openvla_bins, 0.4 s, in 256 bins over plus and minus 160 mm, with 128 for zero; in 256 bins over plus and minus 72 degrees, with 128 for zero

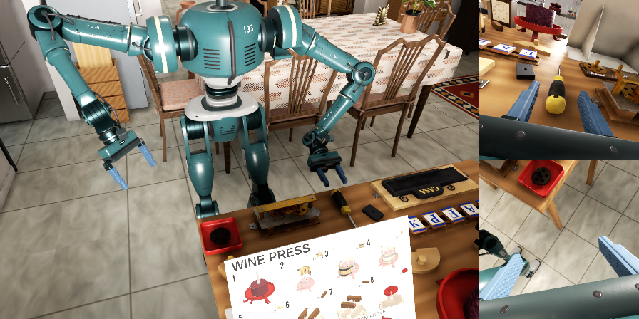R -305 42 993, 46 82 33, -48 55 -68, 110. L 331 76 1139, 23 71 -66, -97 14 -19, 56. Base. Camera 816, -1 -79 -61

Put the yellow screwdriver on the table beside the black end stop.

128 128 128 128 128 128 255 126 89 105 147 122 131 255 128 128 128
